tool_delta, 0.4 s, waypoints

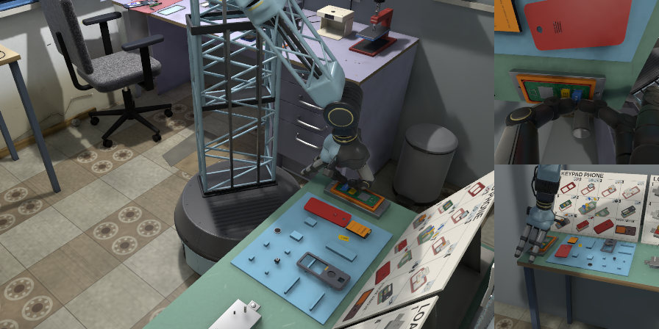R 271 766 912, 20 97 17, -76 5 64, 2, tips 0 -14 159, 30 119 162, 0 11 161, -30 116 165. Camera 798, 0 61 79, 100 0 0

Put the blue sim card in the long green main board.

R500502504499501501498t500502499i500501499m500497498r500503497
